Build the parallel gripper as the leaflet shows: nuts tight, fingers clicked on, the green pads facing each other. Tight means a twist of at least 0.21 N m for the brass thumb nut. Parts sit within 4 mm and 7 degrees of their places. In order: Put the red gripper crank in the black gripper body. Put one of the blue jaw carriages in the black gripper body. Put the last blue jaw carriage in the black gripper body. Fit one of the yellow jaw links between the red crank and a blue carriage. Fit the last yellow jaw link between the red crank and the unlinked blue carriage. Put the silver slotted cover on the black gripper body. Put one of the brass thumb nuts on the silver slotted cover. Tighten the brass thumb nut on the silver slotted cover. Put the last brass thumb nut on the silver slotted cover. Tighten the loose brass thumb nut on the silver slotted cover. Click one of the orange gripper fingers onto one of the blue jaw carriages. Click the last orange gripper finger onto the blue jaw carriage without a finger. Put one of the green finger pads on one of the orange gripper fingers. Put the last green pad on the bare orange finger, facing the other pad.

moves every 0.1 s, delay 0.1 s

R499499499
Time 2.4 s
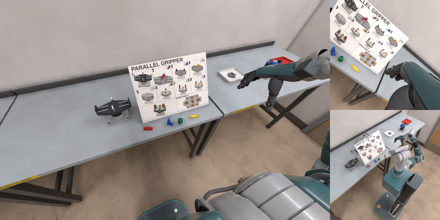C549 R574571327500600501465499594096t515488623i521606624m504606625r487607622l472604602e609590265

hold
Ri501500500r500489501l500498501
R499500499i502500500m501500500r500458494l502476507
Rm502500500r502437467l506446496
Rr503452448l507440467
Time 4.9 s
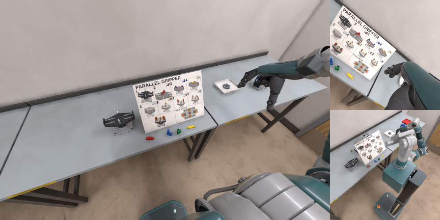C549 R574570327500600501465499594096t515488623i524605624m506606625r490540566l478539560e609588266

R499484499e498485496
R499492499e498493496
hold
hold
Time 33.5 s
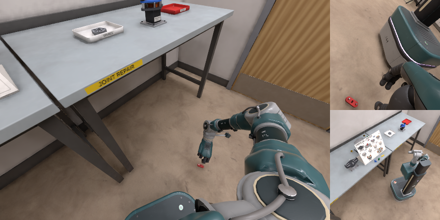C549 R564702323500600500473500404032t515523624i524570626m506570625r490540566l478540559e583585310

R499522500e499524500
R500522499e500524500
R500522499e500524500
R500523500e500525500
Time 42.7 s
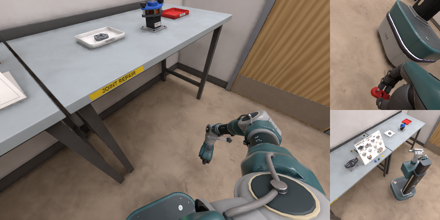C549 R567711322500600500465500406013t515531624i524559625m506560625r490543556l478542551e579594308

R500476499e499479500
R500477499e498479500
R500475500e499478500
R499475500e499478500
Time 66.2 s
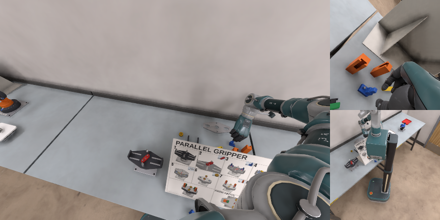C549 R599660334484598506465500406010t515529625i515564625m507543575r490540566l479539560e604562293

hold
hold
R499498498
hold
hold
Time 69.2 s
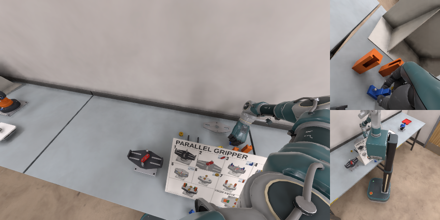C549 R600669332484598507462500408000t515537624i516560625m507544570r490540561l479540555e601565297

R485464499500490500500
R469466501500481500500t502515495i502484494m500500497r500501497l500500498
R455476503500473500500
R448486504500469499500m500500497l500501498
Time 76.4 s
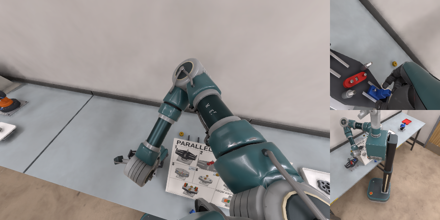C549 R490649302516599496528499596015t515526624i515568625m506543572r490540563l478540556e519558330

R500498498500500499500l500500502
R500488499r500500501
R500476499l501499502
R500469499
R500468499
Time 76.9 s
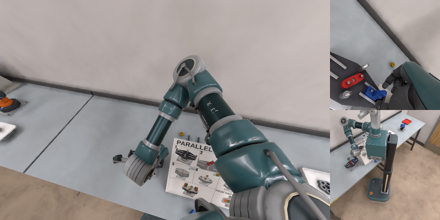C549 R491645302517599496528499596015t515526624i515568625m506544574r490540566l478539559e520555330

R500473499
R499480499
R499489499499500500500
hold
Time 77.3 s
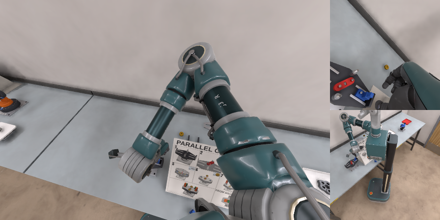C549 R491635302517599496528499596015t515526624i515568625m506544574r490540566l479539560e523547330

hold
hold
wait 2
R499501499
hold
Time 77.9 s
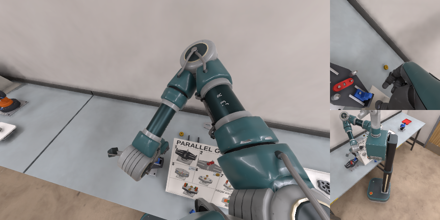C549 R490633302516599495528500596015t515526624i515568625m506544574r490540566l479539560e524546330

hold
hold
B499500501
B494500506
B484499514
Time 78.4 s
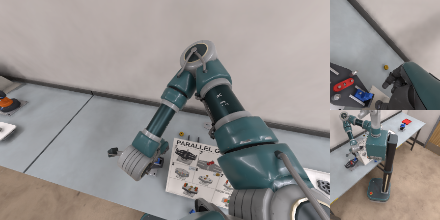C549 R490633302516599495528500596015t515526624i515568625m506544574r490540566l479539560e524546330

B472498524
B460496534
B451495543
B443494550
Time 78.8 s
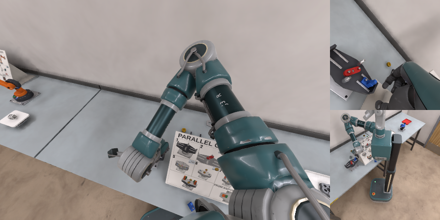C549 R491633301516599495528500596015t515526624i515568625m506544574r490540566l479539560e525546331

B438493555
B433492558
B431492560
B431492561
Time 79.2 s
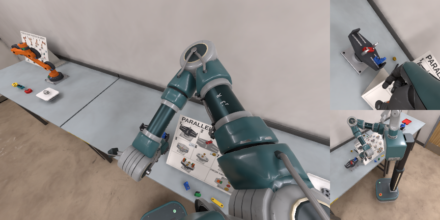C549 R491633302516599495528500596015t515526624i515568625m506544574r490540566l479539560e525546333

B434492559
B438492556
B443493550
B450494544
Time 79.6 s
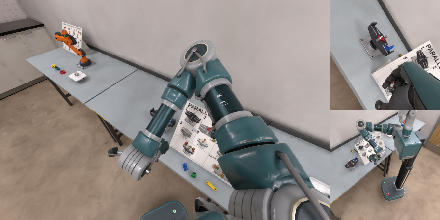C549 R490633303517599495528500596015t515526624i515568625m506544574r490540566l479539560e525546333

B459496536
B470498527
B481499517
B492499508
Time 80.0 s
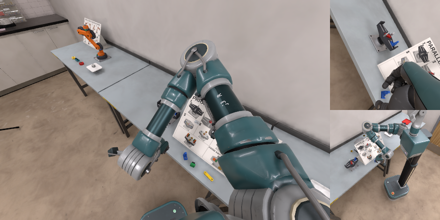C549 R490633303516599496528500596015t515526624i515568625m506544574r490540566l479539560e524546332

hold
hold
hold
hold
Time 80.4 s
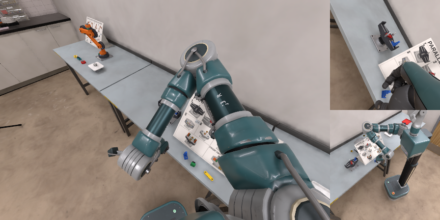C549 R490633303516599495528500596015t515526624i515568625m506544574r490540566l479539560e524546330

hold
hold
hold
hold
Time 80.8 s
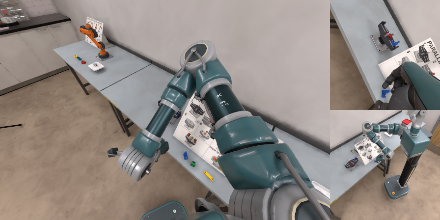C549 R490633302516599495528500596015t515526624i515568625m506544574r490540566l479539560e524546330

R501502512500506501500
R503505527501512502500
R506509543501519502500
R509512551502524503500
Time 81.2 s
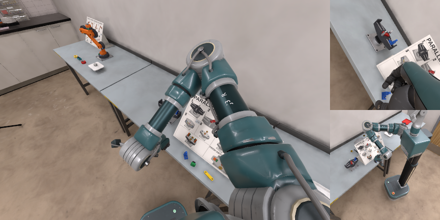C549 R491634308515599494536500593015t515526624i515568625m506544574r490540566l479539560e528546331

R513514553502529503500
R518515547503531503500
R526516533504532503500
R533517518504532503500
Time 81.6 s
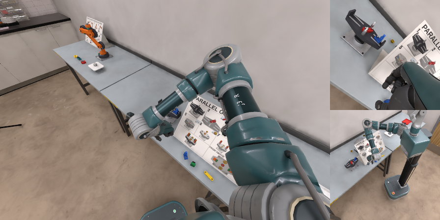C549 R498641330507599492572500569015t515526624i515568625m506544574r490540566l479539560e541548331

R541518497504531502500
R545518481504530502500
R545517471504527501500
R540516470503523501500e529510492
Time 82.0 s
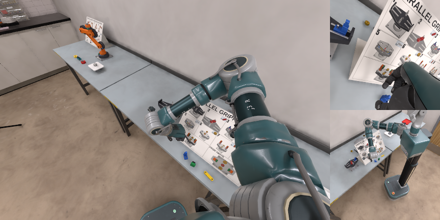C549 R513647329502600496593500537015t515526624i515568625m506544574r490540566l479539560e554555329

R533515474502518500500e524510492
R526516478502515500500
R517517486501510500500e516519492
R508517492e511519494
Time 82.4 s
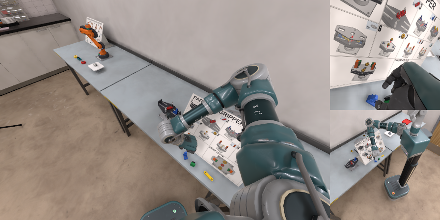C549 R527654319500600500600500510015t515526624i515568625m506544574r490540566l479539560e564560326

R502511497500502500500e506514496
hold
hold
hold
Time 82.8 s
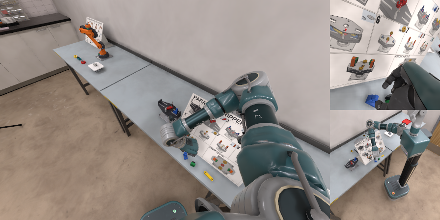C549 R529659317500600500600500505015t515526624i515568625m506544574r490540566l479539560e567565324

hold
hold
R500499499
hold
R500499499
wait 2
R498509498500497500500
R497518498500495500500
R497522498
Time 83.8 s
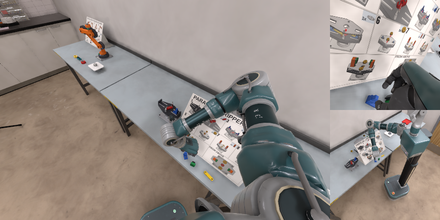C549 R529659317500600500600500505015t515526624i515568625m506544574r490540566l479539560e567565324

R498521498
R499518498
R499514498e499511498
R499507499e502509497
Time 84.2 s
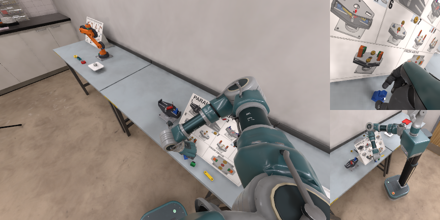C549 R528669317500600500600500509015t515526624i515568625m506544574r490540566l479539560e563571325

R500502499
hold
hold
Rt500503500i500498500
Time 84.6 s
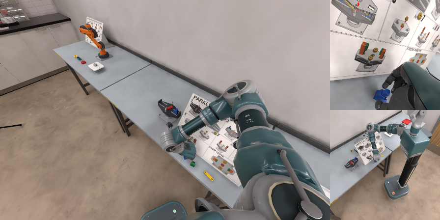C549 R528671317500600500600500509015t515526624i515568625m506544574r490540566l479539560e564573324

Rt500505500i500496500
Rt500505500
Rt500505500i500496500
Rt500504500i500496500
Rt500504500i500496500
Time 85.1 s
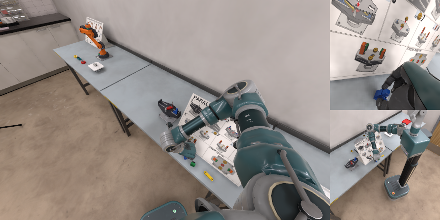C549 R528670317500600500600500509008t515531624i515564625m506544574r490540566l479539560e564573324

Rt500505500i500496500
Rt500505500i501496500
Rt500504499i500497499l500500499
Rt501509496i502490496m500500498r500501498l500500498
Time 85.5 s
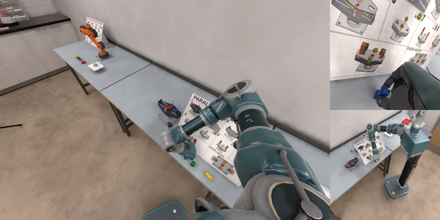C549 R528670317500600500600500509003t515535625i516561626m506544574r490540566l479539560e564573324

Rt501515494i502484494m500500497r500500497l501500497
Rt502516494i503484494m500500497r500500497
Rt502516494m500500497r500500497l501500497
Rm500500497r500500497
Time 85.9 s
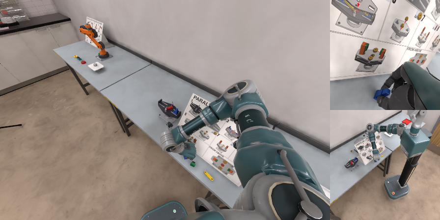C549 R528670317500600500600500509001t515536624i516559625m506544572r490540563l479539557e564573324

Rm500500497r500500497l500500498
Rm500500497r500500497l500500498
hold
R500497499m500500497r500501498l500501498
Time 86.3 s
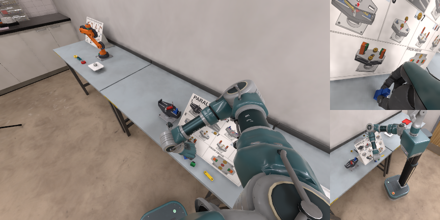C549 R528670317500600500600500509001t515536624i517559625m506544568r491540560l479539555e564573324

R500485499
R499471501500499500500m500500497r499501498
R497455506500498500500
R494446512501497499500m500501498r499501499l500501499
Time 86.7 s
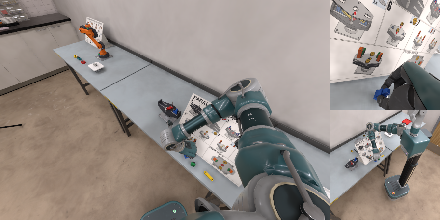C549 R528665317500600500600500510001t515536624i517559625m507544565r490541558l479540552e566570324

R489445523501494499500
R485452533500492499500
R481463544500490500500r500502499l500501499e495473504
R478473551500488500500e488478505
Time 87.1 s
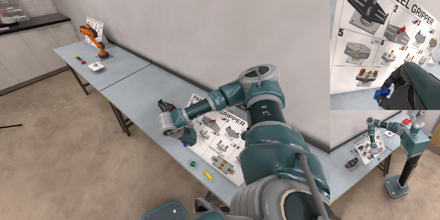C549 R525646324500600500599500516001t515536624i517559625m507545563r490541557l478541552e569558324

R476483556500487500500e483485506
R475490558501486500500e479491507
R475494558501486500500
R474495558501486500500
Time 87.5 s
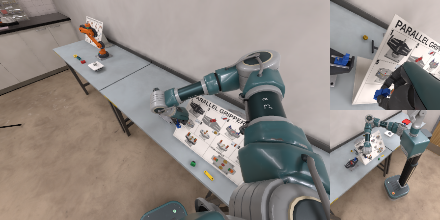C549 R516635349500600499594500534001t515536624i517559625m507545563r490543556l478542551e562550327

R474497557501486500500
R474495558501486500500
R475495558502486501500
R475497558502486501500
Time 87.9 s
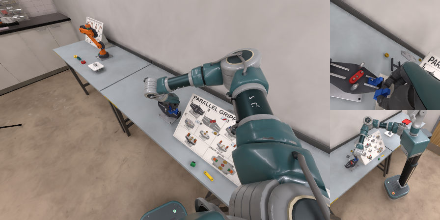C549 R506634373501600499586500551001t515536624i517559625m507545563r490543556l478542551e552550329

R477500554501487500500
R479506547501489500500
R486518530502493501500t503515495
R494529512502496501500
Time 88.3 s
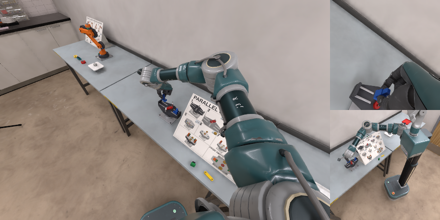C549 R498634395501600499575500566001t515536624i517559625m507545563r490543556l478542551e539554331

R499530501
R500524498501500500500
R499513498
R499505498
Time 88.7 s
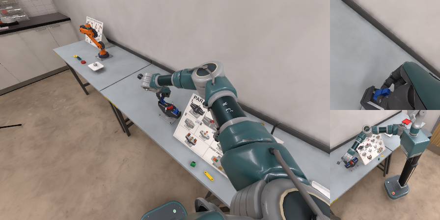C549 R496645399500600500573500568001t516536624i517559625m507545563r490543556l478542551e534561331

hold
hold
R501501497500498498500
R501503496499497497500
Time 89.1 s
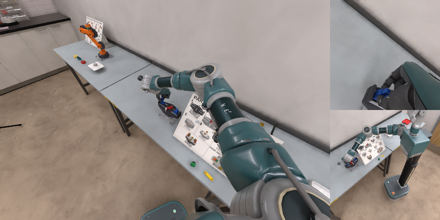C549 R496646399500600500573500568001t516536624i517559625m507545563r490543556l478542551e534562331

R501503496
hold
R500499498
hold
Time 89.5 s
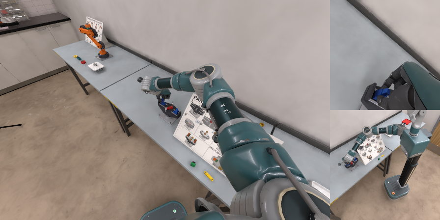C549 R497647398503600499571499570001t516536624i517559625m507545563r490543556l478542551e534562331

hold
hold
R500499499497500502500
R501500500493500507500
R501501501492500508500
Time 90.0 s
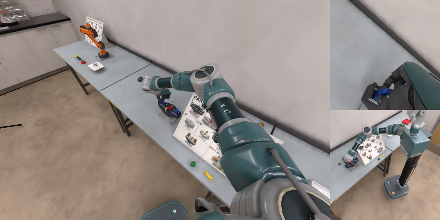C549 R497647398501600496571502570001t516536624i517559625m507545563r490543556l478542551e534562331

R501503500
R500503499
R501502500
R502501500502500498500
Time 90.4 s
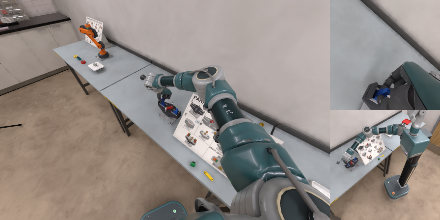C549 R497648399495599491571510570001t516536624i517559625m507545563r490543556l478542551e535564330

R500502498505500495500
R498502496507500494500
R497503496506500495500
R498503497504500496500
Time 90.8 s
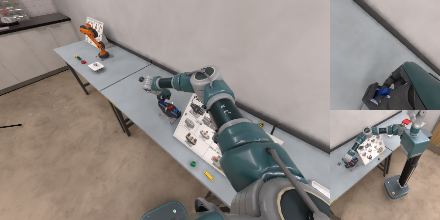C549 R497649399500600497571502570002t516536624i517559625m507545563r490543556l478542551e534564331

hold
R500502498
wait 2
R500499499
hold
